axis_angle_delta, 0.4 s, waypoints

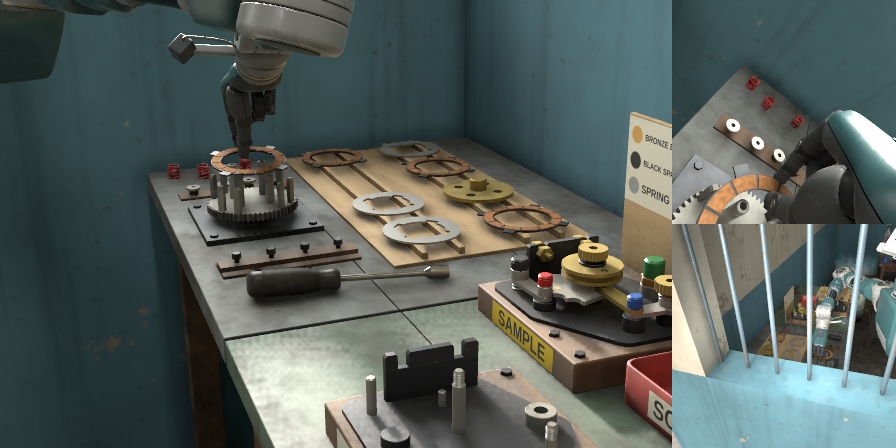R 337 -56 91, 4 13 -99, 23 96 14, 1, tips 16 36 124, 16 58 125, 7 45 63, -10 43 55, -22 42 51. Base. Camera -208 -1208 411, 49 81 -33, 85 -52 -3

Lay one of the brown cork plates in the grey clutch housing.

position: 0.1 0.0 -2.3; rotation: -0.76 0.04 0.65 2.0; gripper: 0.0; thumb: 0.1 1.4 -0.5; index: 0.2 -1.3 -0.5; middle: 0.0 0.0 0.0; ring: 0.0 0.0 0.0; little: 0.0 0.0 0.0
base: 0.0 0.0 0.0
